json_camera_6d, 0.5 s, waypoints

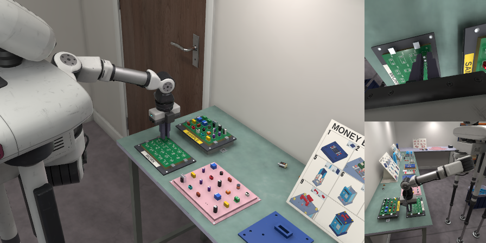R -66 51 1651, -1 85 53, 82 -30 49, 9. Base. Camera 953, 1 -85 -53
{"arm": {"position": [-0.066, 0.051, 1.651], "rotation": [-0.571, -0.441, 0.693, 0.821, -0.296, 0.489], "gripper": 0.009}, "base": [0.000, 0.000, 0.000]}

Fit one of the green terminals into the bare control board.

{"arm": {"position": [-0.066, 0.055, 1.653], "rotation": [-0.571, -0.441, 0.693, 0.821, -0.296, 0.489], "gripper": 0.024}, "base": [0.000, 0.000, 0.000]}
